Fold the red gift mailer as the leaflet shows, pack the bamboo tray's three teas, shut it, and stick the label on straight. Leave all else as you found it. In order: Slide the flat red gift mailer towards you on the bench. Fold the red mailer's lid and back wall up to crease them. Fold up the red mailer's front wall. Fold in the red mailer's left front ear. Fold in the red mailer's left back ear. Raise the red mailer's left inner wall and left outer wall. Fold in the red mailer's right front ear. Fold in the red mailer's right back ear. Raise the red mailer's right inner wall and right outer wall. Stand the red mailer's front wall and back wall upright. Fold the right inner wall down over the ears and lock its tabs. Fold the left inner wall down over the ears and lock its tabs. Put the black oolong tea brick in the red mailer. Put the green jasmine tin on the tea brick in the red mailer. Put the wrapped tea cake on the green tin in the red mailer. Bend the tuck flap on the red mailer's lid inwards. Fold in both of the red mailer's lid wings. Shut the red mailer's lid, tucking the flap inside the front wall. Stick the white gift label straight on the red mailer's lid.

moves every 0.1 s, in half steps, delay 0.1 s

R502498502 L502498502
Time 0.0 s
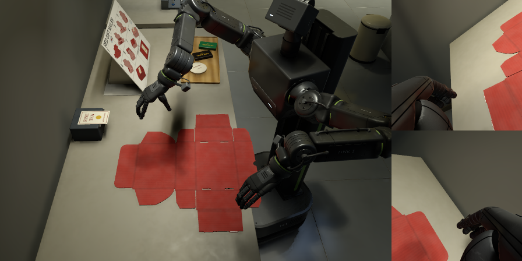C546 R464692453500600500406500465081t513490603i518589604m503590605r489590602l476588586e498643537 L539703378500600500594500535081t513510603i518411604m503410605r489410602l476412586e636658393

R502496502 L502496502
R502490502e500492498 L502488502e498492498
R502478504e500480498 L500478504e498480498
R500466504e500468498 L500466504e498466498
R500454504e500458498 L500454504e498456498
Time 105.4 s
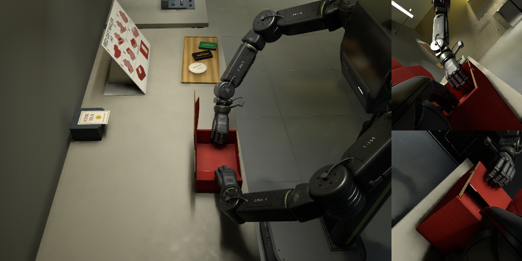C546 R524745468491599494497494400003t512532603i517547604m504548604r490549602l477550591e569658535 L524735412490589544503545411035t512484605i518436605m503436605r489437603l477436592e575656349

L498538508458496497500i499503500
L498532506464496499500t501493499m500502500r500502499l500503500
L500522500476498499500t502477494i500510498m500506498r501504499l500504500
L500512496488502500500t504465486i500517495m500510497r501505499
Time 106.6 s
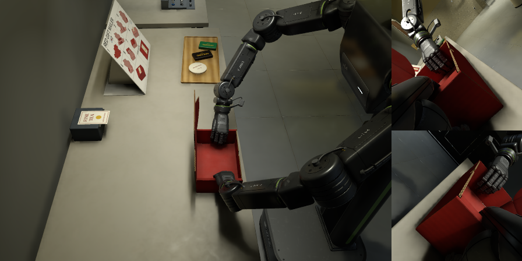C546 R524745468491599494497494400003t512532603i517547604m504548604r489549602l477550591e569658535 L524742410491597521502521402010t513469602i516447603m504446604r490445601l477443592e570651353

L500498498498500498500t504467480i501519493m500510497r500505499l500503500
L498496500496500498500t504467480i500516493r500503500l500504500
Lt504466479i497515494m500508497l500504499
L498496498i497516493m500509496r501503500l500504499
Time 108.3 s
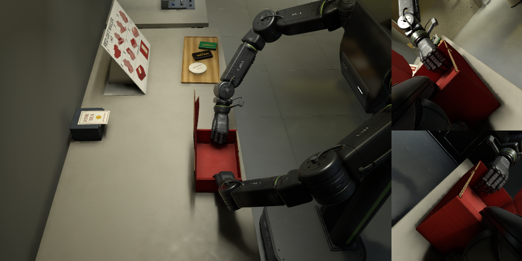C546 R524745468491599494497494400003t512532603i517547604m504548604r489549602l477549592e569658535 L524742410491598518500518402004t512467603i514451603m503450603r490449601l476446591e569649354

Rt506518493i499488495m499496499r501498499 L500516506492498500500t501484494i502507498m500506498r500502499
Rt505516494i498490495m500498499r500498500l500499500 L500522506490498500500t500487495i500504499m500505498
Rt504514495i498491496r500499500 L502528506t499489496i500503499m500504498
Rt504512496i499492496m500499499 L502534506t499490497i500502500r500501500
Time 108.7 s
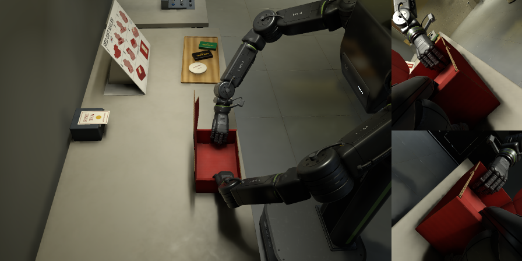C546 R524745468490599494497494400004t512531604i518547604m503548604r490549602l477549592e569658534 L524743410491599514501514401005t512468603i518451604m503450603r490449601l477447591e568649355

Rt504511497m500499500 L502536504t500492498i499501500m500503499
R504508502t504510497i499492497 L502536502t503489496i499503499m500500501r500499501l500500501
L502534502i499502499
Ri499493497 Lt503488496r500500501
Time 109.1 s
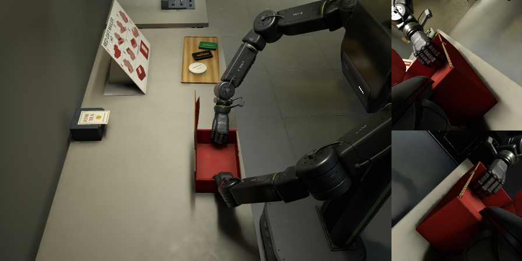C546 R524745468490599494497494400005t512530604i518548604m503549604r490549602l477549592e569658534 L524745410491599512502512401006t511470604i518452604m503451603r490449601l477447591e567650357

Rt503509497 Lt503488496r500501500l500501500
Ri499493497 Ll500502499
Lt503489497r500501500
Ri500493498l501499500 Lr500501500l500501500
Rt503508498
Lr500501500
Rt502506498i500495498r500499500 Lt502492498
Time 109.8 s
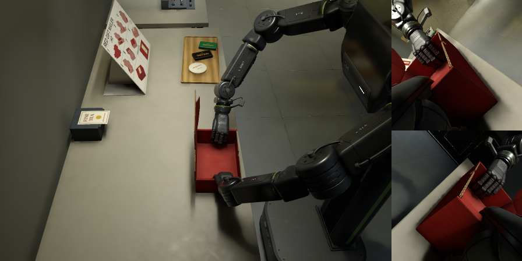C546 R524745468490599494497494400005t512530604i518548604m503549604r490549602l477549592e569658534 L524746411491599511502512401007t511471604i517452603m504451604r490450602l477449592e567650357

R502506502t501502499i500498499m500499500l500499500 L502520498t501497499i500501500
R502502502t500499500i500501500m500501500r500501500l500501500 L502512498t500501500i500499500m500499500r500499500l500499500
R502500502t500499500i500501500m500502500r500502500l500502500 L502502498t500501500i500498500m500498500r500498500l500498500e498498502
R502498502t500498500i500502500m500502500r500502500l500503500 L504496498t500502500i500497500m500497500r500497500l500497500
Rt500498500i500503500m500503500r500503500l500503500 L504494498t500502500i500497500m500497500r500496500l500497500
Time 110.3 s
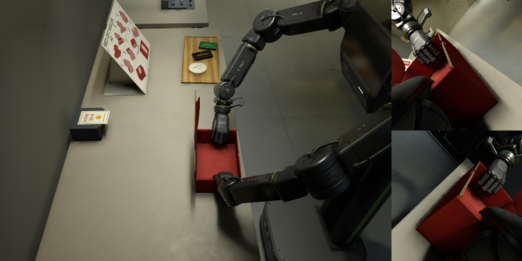C546 R524745468491599494496494400008t512529604i518549604m503550605r490550602l477551592e569658534 L524745411491599511502512401009t510472604i517452603m504450604r490450602l477448592e567650357

R502494502t500494500i500506500m500506500r500507500l500507500 L504492498t500506500i500494501m500494500r500492500l500493500
R504478500492502502500t501488500i500514500m500511500r500512500l500511500 L504476498502502500500t501512501i500487502m500488501r500490500l500489500
R504458500486504502500t501487501i500513501m500512501r500512500l500511500 L504456498504502500500t502512500i500487501m500489501r500489500l500488500
R504432500482504500500l500510499 L502432496508502500500i500491501m500492501
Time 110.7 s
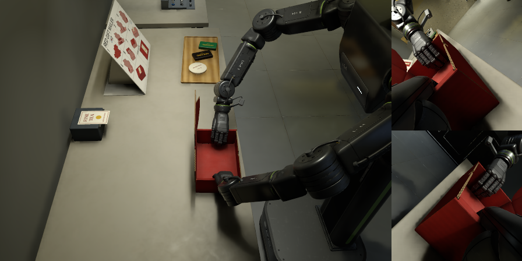C546 R524744468490599493496493400026t512520604i518560605m503559605r489560602l477560592e569657535 L524743410491599512501512401028t511481604i517441605m503440604r490440602l477438592e567648356

R502414504482502500500t500495500 L504414494512502500500t501504500i500496500r500496500
R502402506484500500500 L502402492514502500500i500498500
R504400510486500500500 L504402490514500502500t500502500i500498500m500498500r500498500l500498500
R513412522492514500500t500494500i500506500m500506500r500506500l500505500 L510422482514488506500t500507500i500493500m500493500r500493500l500493500
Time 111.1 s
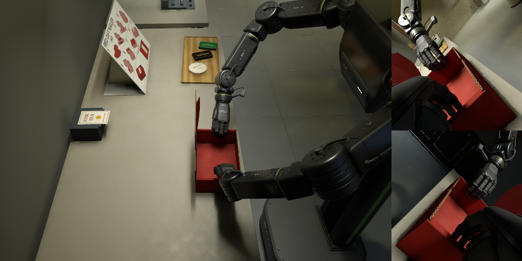C546 R524730468490598484495483402039t512514604i518565605m503565606r489566602l477568591e571653542 L524730410491598518500518402040t512487604i517435605m503435605r490434602l477432592e568640351

R521430533496530500500t500488500i500511500m500512500r500511500l500508500 L519448473514476512500t500510500i500490500m500490500r500490500l500491499
R525446545500542500500t500486500i500514500m500514500r500514500l500510499 L527468465512464518500
R527456551502548498500 L529476461513460520500l500497499
R525466547502546498500l500505498 L527480463510462518500l500499500
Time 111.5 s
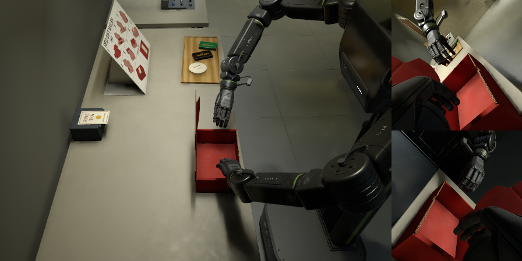C546 R527719474487598484480482404064t512502604i518578606m503578606r489578603l477578591e575643551 L526721406482596523511525404059t512496604i517425605m503425605r490425602l477424591e575635340

R523474545500542496500e464366483 L523484465510464516500e555520457
R517478552500538498500e478394487 L523486469510466514500e581536450
R512486562502542496500e510440512 L525486467510466514500e595550451
R512490570504544498500e535478531 L527482465510462516500
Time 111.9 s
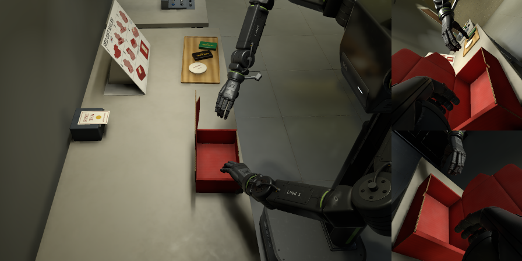C546 R530715481485598487459481411069t512498604i518580605m503580606r489581602l477581589e572624551 L529719401470592524528533410060t512497604i517425605m503425605r490424602l477423591e587638330

R514494574504548496500e549498543 L529478461510460518500
R516496576504550496500e555508545 L531476457510456516500
R512498574504550496500e555508543 L533476451512456516500
R510500572504550496500e555510541 L533476447514456514500
